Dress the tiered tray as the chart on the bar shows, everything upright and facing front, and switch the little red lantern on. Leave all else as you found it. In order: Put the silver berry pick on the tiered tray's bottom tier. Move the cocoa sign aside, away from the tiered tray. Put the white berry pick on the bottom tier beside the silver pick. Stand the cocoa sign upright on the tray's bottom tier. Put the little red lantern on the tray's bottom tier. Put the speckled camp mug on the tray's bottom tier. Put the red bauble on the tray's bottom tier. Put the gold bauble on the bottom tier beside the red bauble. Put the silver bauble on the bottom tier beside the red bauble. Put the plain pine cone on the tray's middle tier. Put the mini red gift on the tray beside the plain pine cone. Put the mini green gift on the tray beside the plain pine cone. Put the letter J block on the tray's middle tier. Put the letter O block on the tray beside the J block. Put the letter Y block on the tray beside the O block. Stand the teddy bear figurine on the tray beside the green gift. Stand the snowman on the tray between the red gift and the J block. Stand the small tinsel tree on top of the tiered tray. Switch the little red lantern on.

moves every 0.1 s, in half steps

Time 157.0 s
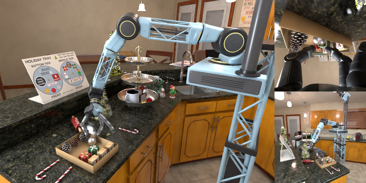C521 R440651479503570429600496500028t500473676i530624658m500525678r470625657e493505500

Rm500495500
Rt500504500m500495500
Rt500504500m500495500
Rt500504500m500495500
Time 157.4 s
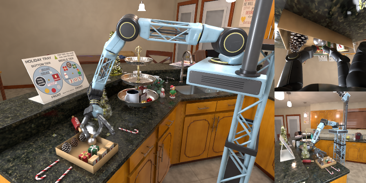C521 R440652478503570429600496500018t500478676i530623659m500519678r470625657e492506500

Rt500504500m500495500
Rt500504500m500495500
Rt500504500m500495500
Rt500504500m500495500
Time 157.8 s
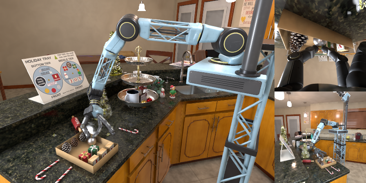C521 R440652478503570429600496500009t500481676i530623659m500514678r470625657e493506500

Rt500501500m500498499
Ri500500499m500496498r500496503
Ri500499501r500494505
Rt500501499i500498501r500494505
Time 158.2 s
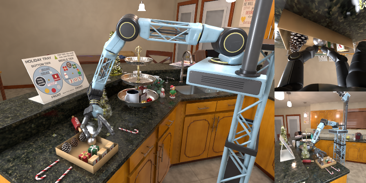C521 R440652478503570429600496500007t500482676i530620661m500513678r470622659e493506500

Rm500498499r500495504
hold
Ri500496503r500497502
hold
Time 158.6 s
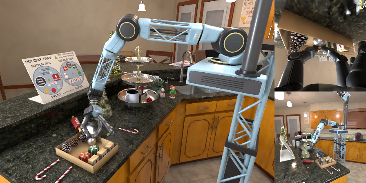C521 R440652478503570429600496500007t500482676i530620661m500513678r470617663e493506500

hold
hold
R500498500
R500496500
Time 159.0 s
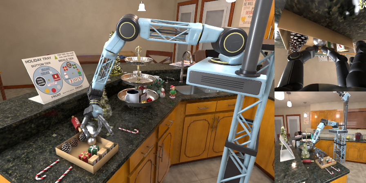C521 R440652478503570429600496500007t500482676i530615664m500513678r470616664e493506500

R501494501
R501494501
R500492500
R496486496499498499500
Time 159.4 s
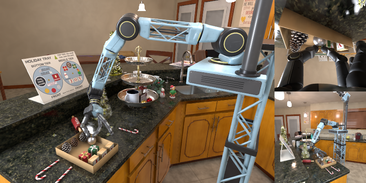C521 R440651478503570429600496500007t500482676i530615664m500513678r470616664e493505499

R490480493
R490470493499498499500
R494462494
R498472496
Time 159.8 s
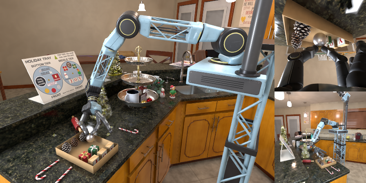C521 R438645477504570428600495501007t500482676i530615664m500513678r470616664e493502498

R500488497
hold
hold
R513476504497504500500
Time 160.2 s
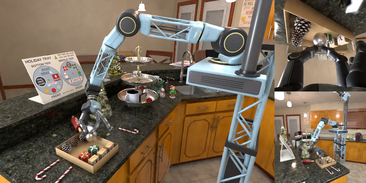C521 R438644476504569428600495501007t500482676i530615664m500513678r470616664e493500498

R526450511496508502500
R547428529497512503500
R570424545499514501500
R588426561499516501500
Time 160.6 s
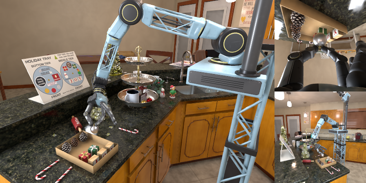C521 R447632481497568427600497493007t500482676i530615664m500513678r470616664e497484502

R597432570500516500500
R604440577500518500500
R607448577499518499500e541428544
R609458579499518499500
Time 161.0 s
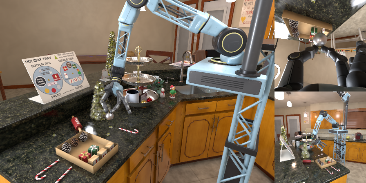C521 R465620494488568428598498481007t500482676i530615664m500513678r470616664e506466512

R609466579500518497500
R612474579500520497500
R615480579499520499500
R615486579500522500500e534480568
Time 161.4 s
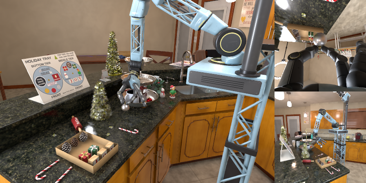C521 R490613513476568431594498465007t500482676i530615664m500513678r470616664e515456524

R617490581500522500500e533488570
R615494579499522499500
R615498579499524499500
R612500582500526500500
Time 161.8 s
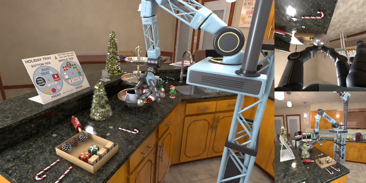C521 R513611529464568436586498449007t500482676i530615664m500513678r470616664e522455540

R612502585500526500500e545514589
R610502588500526500500e547522589
R604504591500526500500e553524592
R596504597499526501500e559526592
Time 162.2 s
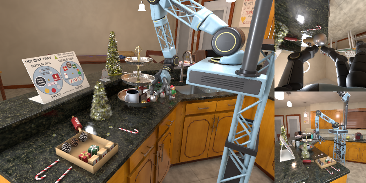C521 R533612545453568444576499435007t500482676i530615664m500513678r470616664e533458559

R589504604499526501500e562526586
R578506613500526500500e561528578
R564506619500526500500e560526571
R550510625499524499500e551532562
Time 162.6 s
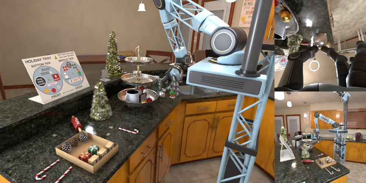C521 R552613571442567454561499421007t500482676i530615664m500513678r470616664e546464576

R534514629497522500500
R515516630497518503500
R498520627497516503500
R479526621496514504500
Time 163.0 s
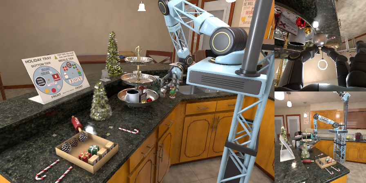C521 R556616598436566460550497413007t500482676i530615664m500513678r470616664e554472587

R460532611494510506500
R446538598493504507500
R438544582496500507500
R434550561500496503500
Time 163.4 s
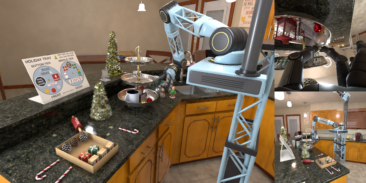C521 R546623618432561459548494412007t500482676i530615664m500513678r470616664e558485594

R436556544504490498500
R445564525508488494500
R461568512512488490500e460554490
R476560502511492488500
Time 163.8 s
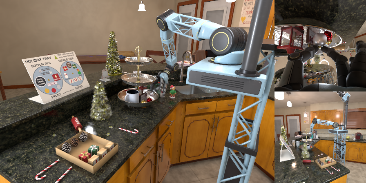C521 R536636625438565455555495417007t500482676i530615664m500513678r470616664e552498594

R486546498511498488500
R491526497
hold
R501500499501500499500
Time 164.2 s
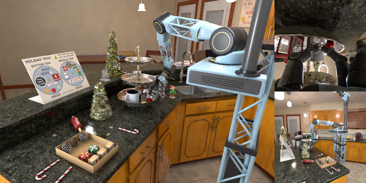C521 R535642625442570458556496417007t500482676i530615664m500513678r470616664e548501593

hold
R499500499
R499502499
R500504500
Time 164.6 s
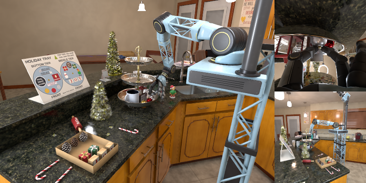C521 R535643625442570458556496417007t500482676i530615664m500513678r470616664e548501592

hold
R500502500
R499502499
R500504500
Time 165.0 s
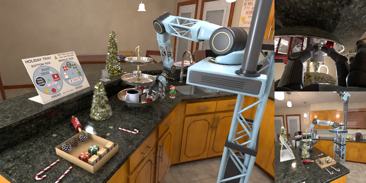C521 R535643625442570458556496417007t500482676i530615664m500513678r470616664e548501592

R500504500
R500504500
R500500500
hold
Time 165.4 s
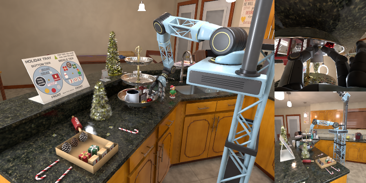C521 R535644625442570458556496417007t500482675i530615664m500513678r470616664e548502593

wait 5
Rt500501500m500499500
Rt500499500m500501500
hold
Rt500499500m500501500
Rt500498500m500501500
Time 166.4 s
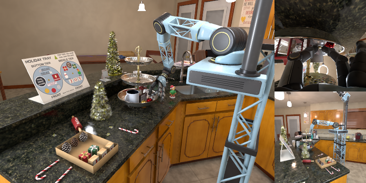C521 R535644625442570458556496417010t500481676i530615664m500514678r470616664e548502593

Rt500497500m500502500
Rt500494500i500502499m500507500r500502499
Rt500493500i500505496m500509500r500505496
Rt500495500i500506495m500508500r500506495
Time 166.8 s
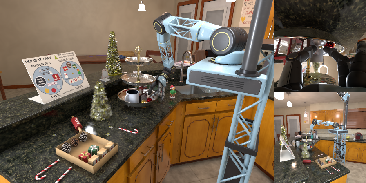C521 R535644625442570458556496417022t500475676i530618662m500521678r470619662e548502593

Ri500506495r500506495
Ri500505496
Rr500503498
Ri500501499
hold
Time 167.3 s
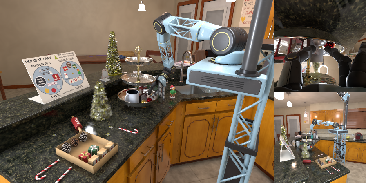C521 R535644625442570458556496417027t500474676i530624657m500524678r470625657e548502593

hold
R511484503497502503500
R523468505496502504500
R542456502494506506500
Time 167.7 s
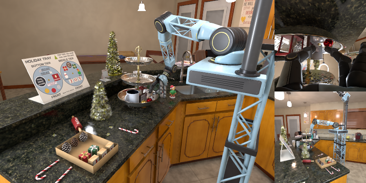C521 R538640626441568457555496417027t500474676i530624657m500524678r470624657e550500594

R555452489496508507500
R569452469496514507500
R578456450496516507500t500498500m500502500
R579464432496518504500t500497500m500503500
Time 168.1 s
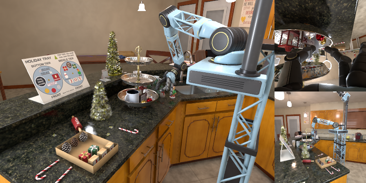C521 R550631620434565462547496412028t500473676i530624657m500524678r470624657e558490596

R570472420496520502500t500498500m500502500
R552478411496520499500t500497500m500503500
R536482404496520496500t500498500m500501500e501464487
R517484401496520493500t500496500m500504500e487466479
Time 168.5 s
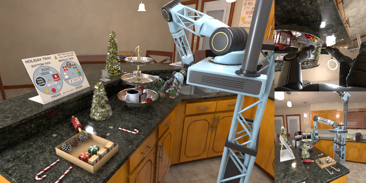C521 R561626603429564471533495406034t500470676i530624657m500528678r470624657e562481595

R499486397494520492500t500499500m500501500e480466475
R479488394491520489500t500496500m500504500e468466467
R463492396488518489500t500496500m500504500e457470461
R448494404488516489500e451474456
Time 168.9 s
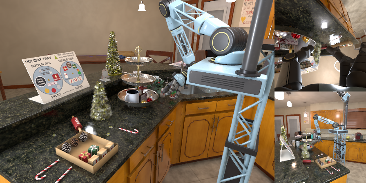C521 R557624579430568479516487402042t500466676i530624657m500532678r470624657e555474588

R441496414490514490500e449476455
R447498433491510492500e457482459
R459500456494508494500
R477500478
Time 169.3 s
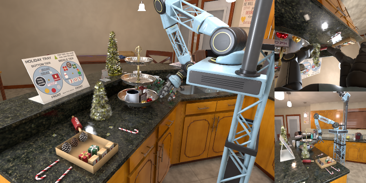C521 R548623567432571481508482402045t500465676i530624657m500533678r470624657e547470580

R493500493497500500500
hold
hold
hold
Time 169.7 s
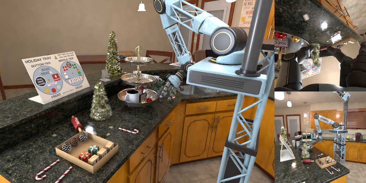C521 R547624566432570480508481402045t500465676i530624657m500533678r470624657e546470580

hold
R480500484497504497500
R455500466494506494500
R426502444491510492500
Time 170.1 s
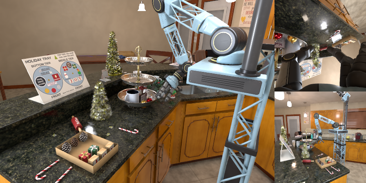C521 R541624562433571480505478403045t500465676i530624657m500533678r470624657e543469577

R408502434490512493500
R395504428488514492500
R392506425488516492500
R389506422490518493500
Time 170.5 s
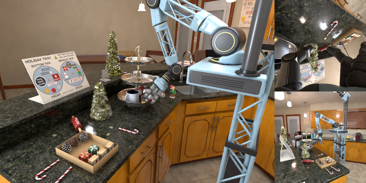C521 R522625549435573481495470405045t500465676i530624657m500533678r470624657e532464563

R389504419491520495500
R390502418494524497500
R395500414496528499500
R400498411499530501500
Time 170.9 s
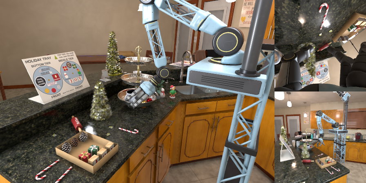C521 R497626530434574489475465409045t500465676i530624657m500533678r470624657e521462545

R404496409501532501500
R410498409503532503500
R413498406503532503500
R411500405504534504500
